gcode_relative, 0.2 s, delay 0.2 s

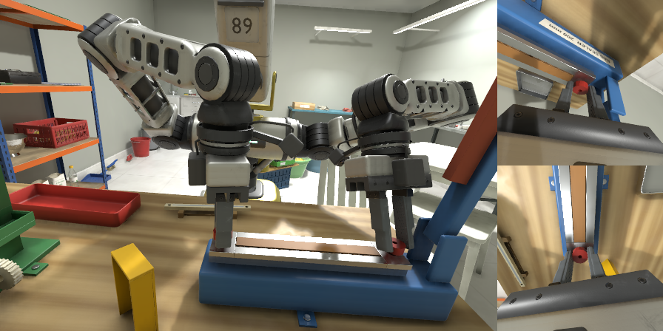R 451 -10 97, 0 1 -100, 98 21 0, 27. L 448 236 100, 41 12 -91, -30 95 0, 27. Base. Camera 742 23 295, -95 -1 -32, -3 100 7

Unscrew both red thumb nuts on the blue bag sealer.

T1 G91 G1 X0.0 Y0.0 Z0.0 A0.2 B-0.4 C25.5 S0.0
T2 G91 G1 X0.2 Y-1.0 Z1.0 A0.4 B-0.1 C25.5 S0.0
